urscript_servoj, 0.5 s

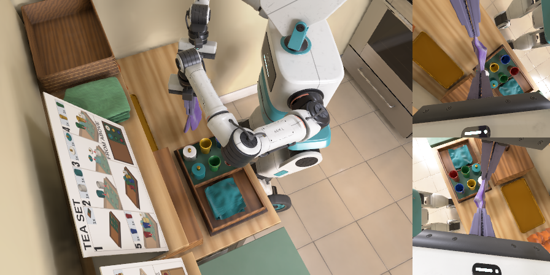R joints 107 31 -85 110 108 -76 2, 401 -2 258, 8 37 -93, 98 -21 0, 3. L joints 114 32 -93 100 -68 95 147, 425 114 255, 0 0 -100, -98 21 0, 3. Torso joints 282. Base. Camera 437 776 1230, -6 -49 -87, -100 7 3
servoj([1.8670, 0.5496, -1.4787, 1.9154, 1.8795, -1.3246, 0.0383]) # right
rq_move(250) # right
servoj([1.9867, 0.5517, -1.6255, 1.7484, -1.1912, 1.6648, 2.5664]) # left
rq_move(249) # left
set_torso([0.282])
set_base([0.000, 0.000, 0.0000])

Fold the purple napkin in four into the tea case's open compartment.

servoj([1.8673, 0.5463, -1.4786, 1.9135, 1.8789, -1.3245, 0.0391]) # right
rq_move(255) # right
servoj([1.9867, 0.5546, -1.6253, 1.7497, -1.1914, 1.6652, 2.5656]) # left
rq_move(250) # left
set_base([0.000, 0.000, 0.1194])
